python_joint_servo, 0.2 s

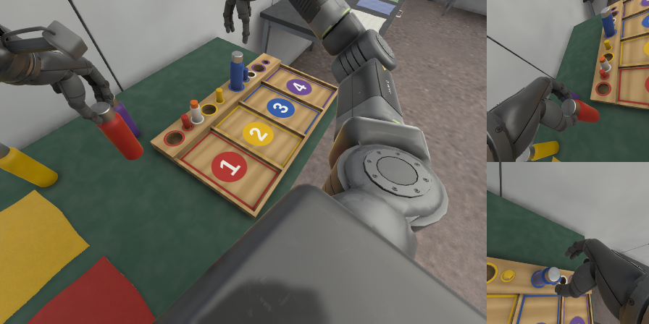R joints 86 65 -55 77 69 -80 14, 571 -497 1032, -1 -1 -100, 99 -14 0, 66, tips 15 6 124, 24 87 125, 6 87 125, -10 40 66, -21 39 59. L joints 106 21 -82 99 77 -72 44, 485 -48 1036, 0 1 -100, -79 62 1, 32, tips 15 -23 124, 23 -69 125, 6 -69 125, -10 -43 55, -22 -42 51. Torso joints 241. Base. Head -43 54. Camera 88 -52 1315, 35 -40 -85, -68 -73 6
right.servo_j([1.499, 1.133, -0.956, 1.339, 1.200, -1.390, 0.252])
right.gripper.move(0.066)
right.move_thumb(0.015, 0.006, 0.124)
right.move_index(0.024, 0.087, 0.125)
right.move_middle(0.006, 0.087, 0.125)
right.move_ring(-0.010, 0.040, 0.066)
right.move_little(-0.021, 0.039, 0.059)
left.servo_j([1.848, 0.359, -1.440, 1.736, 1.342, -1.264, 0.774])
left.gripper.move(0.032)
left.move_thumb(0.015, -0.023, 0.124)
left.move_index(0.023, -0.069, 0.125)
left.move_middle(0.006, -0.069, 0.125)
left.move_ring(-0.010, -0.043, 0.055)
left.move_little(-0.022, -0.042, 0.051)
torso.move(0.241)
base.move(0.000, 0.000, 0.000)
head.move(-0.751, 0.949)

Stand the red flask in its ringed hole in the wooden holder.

right.servo_j([1.499, 1.133, -0.956, 1.340, 1.201, -1.390, 0.252])
right.move_index(0.024, 0.088, 0.125)
right.move_middle(0.006, 0.088, 0.125)
right.move_little(-0.021, 0.040, 0.058)
left.servo_j([1.847, 0.249, -1.442, 1.644, 1.318, -1.265, 0.793])
left.gripper.move(0.017)
left.move_thumb(0.017, -0.049, 0.117)
left.move_index(0.022, -0.056, 0.122)
left.move_middle(0.005, -0.057, 0.121)
left.move_ring(-0.010, -0.042, 0.056)
left.move_little(-0.021, -0.041, 0.051)
